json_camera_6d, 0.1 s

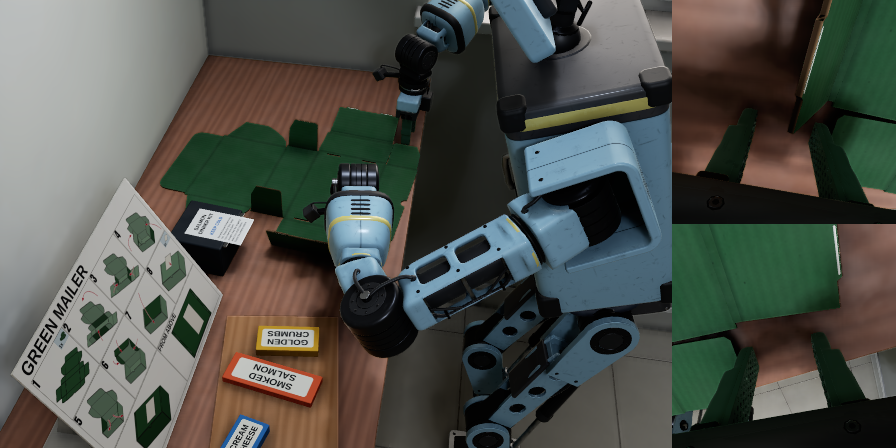R 169 -213 1919, -3 75 66, 29 -63 72, 44. L 35 82 1588, -2 74 67, 29 -64 71, 44. Base. Camera 1982, 2 -74 -67
{"right": {"position": [0.169, -0.213, 1.919], "rotation": [-0.958, -0.209, 0.197, 0.286, -0.627, 0.725], "gripper": 0.044}, "left": {"position": [0.035, 0.082, 1.588], "rotation": [-0.958, -0.206, 0.200, 0.287, -0.638, 0.714], "gripper": 0.044}, "base": [0.000, 0.000, 0.000]}

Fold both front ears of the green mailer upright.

{"right": {"position": [0.168, -0.206, 1.920], "rotation": [-0.958, -0.210, 0.197, 0.286, -0.627, 0.725], "gripper": 0.044}, "left": {"position": [0.036, 0.082, 1.596], "rotation": [-0.958, -0.207, 0.200, 0.287, -0.640, 0.713], "gripper": 0.044}, "base": [0.000, 0.000, 0.000]}
